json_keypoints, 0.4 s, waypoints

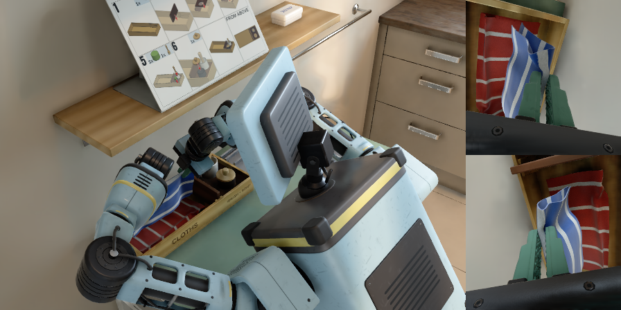R 574 47 175, 52 1 -85, -85 1 -52, 8. L 576 213 175, 52 1 -85, 85 1 52, 8. Base. Camera -288 710 1052, 56 -56 -61, -73 -68 -4
{"right": {"points": [511.2, 45.9, 277.4, 586.0, 46.9, 182.5, 562.3, 47.1, 168.0]}, "left": {"points": [513.2, 212.1, 277.1, 588.0, 213.4, 182.2, 564.1, 213.2, 167.6]}, "base": [0.0, 0.0, 0.000]}

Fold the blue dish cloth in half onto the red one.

{"right": {"points": [545.7, 46.3, 261.4, 620.4, 47.2, 166.5, 596.4, 47.4, 151.8]}, "left": {"points": [547.1, 212.6, 261.8, 622.3, 214.0, 167.2, 598.2, 213.7, 152.3]}, "base": [0.0, -0.1, 0.000]}
